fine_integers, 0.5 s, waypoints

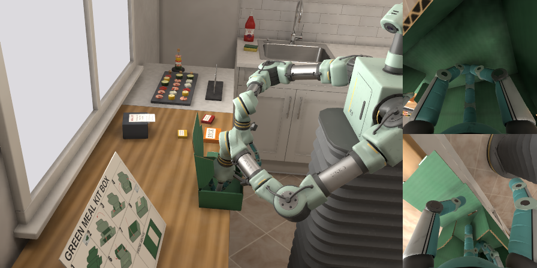R 451 -146 919, 0 -1 -100, -41 91 -1, 95, tips 0 -17 147, 71 41 147, -60 31 146. L 528 33 899, 14 -21 -97, 4 98 -21, 1, tips 0 8 146, 6 -3 147, -9 -5 147. Base. Camera 534 1204 1765, 4 -88 -48, -100 -8 5
45129,-14597,91931,-6543,30715,-96,9470,0,-1704,14661,7087,4095,14706,-5960,3096,14609,52762,3327,89859,337,29787,-3228,76,0,793,14564,637,-264,14662,-906,-493,14660,0,0,0

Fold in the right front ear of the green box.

41462,-10750,92004,-6550,30727,0,9159,0,-1685,14667,7075,4097,14712,-5019,3532,14812,52740,3349,87859,328,29876,-3171,1586,0,2240,15235,1512,406,14854,-878,-544,14681,4,-6,0
